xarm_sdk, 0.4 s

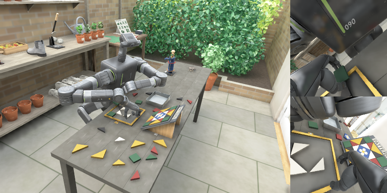R 361 -261 48, 0 0 -100, 50 87 0, 65, tips 15 6 124, 23 87 126, 6 87 125, -10 41 66, -22 40 59. L 154 -171 48, -16 0 -99, 99 0 -16, 44, tips 15 -15 124, 24 -74 125, 6 -74 125, -10 -43 56, -22 -42 51. Base. Camera 994 -1166 823, -45 75 -48, 84 54 7
right.set_servo_cartesian([361.2, -261.0, 48.4, -179.9, 0.0, 150.1])
right.set_gripper_position(580)
right.move_thumb(15.3, 6.5, 124.4)
right.move_index(23.5, 86.7, 125.6)
right.move_middle(6.3, 87.2, 125.5)
right.move_ring(-9.6, 40.6, 65.5)
right.move_little(-21.5, 39.5, 59.1)
left.set_servo_cartesian([153.7, -170.8, 48.0, -171.0, 0.3, 90.0])
left.set_gripper_position(387)
left.move_thumb(15.0, -15.4, 124.1)
left.move_index(24.0, -74.1, 125.0)
left.move_middle(6.2, -74.0, 125.1)
left.move_ring(-9.9, -43.4, 55.8)
left.move_little(-21.6, -41.7, 50.7)
base.move(0.0, 0.0, 0.0)

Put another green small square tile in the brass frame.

right.set_servo_cartesian([360.6, -261.3, 48.5, -180.0, 0.1, 150.1])
right.move_thumb(15.5, 6.6, 124.5)
right.move_index(23.4, 86.6, 125.6)
right.move_middle(6.2, 86.8, 125.4)
right.move_ring(-9.7, 40.9, 65.0)
right.move_little(-21.3, 39.5, 58.8)
left.set_servo_cartesian([152.6, -170.9, 48.0, -171.1, 0.2, 89.9])
left.set_gripper_position(257)
left.move_thumb(15.3, -29.5, 122.0)
left.move_index(23.5, -68.1, 124.2)
left.move_middle(6.0, -65.5, 123.0)
left.move_ring(-10.2, -42.8, 56.0)
left.move_little(-21.2, -41.7, 50.7)
base.move(10.2, 4.8, 6.2)
